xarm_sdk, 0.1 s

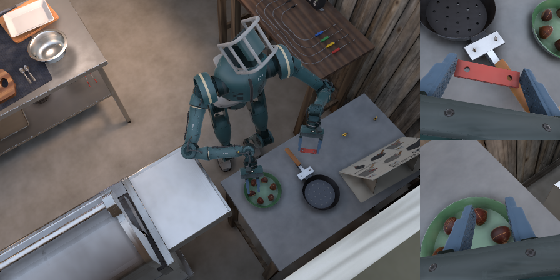R 580 -175 1003, 78 -21 -59, -27 -96 0, 40. L 502 167 1039, 62 -38 -68, -52 -85 1, 83. Base. Camera 1058 -484 2849, -40 10 -91, 37 93 -6
right.set_servo_cartesian([580.0, -174.9, 1002.5, -179.5, -53.6, -15.9])
right.set_gripper_position(308)
left.set_servo_cartesian([502.3, 167.5, 1038.7, 179.5, -47.0, -31.0])
left.set_gripper_position(640)
base.move(0.0, 0.0, 0.0)

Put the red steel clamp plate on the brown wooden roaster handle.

right.set_servo_cartesian([579.6, -175.0, 1002.4, -179.6, -53.6, -15.9])
left.set_servo_cartesian([482.4, 159.6, 1037.1, 179.6, -46.2, -22.3])
left.set_gripper_position(563)
base.move(-0.1, 0.0, 0.0)
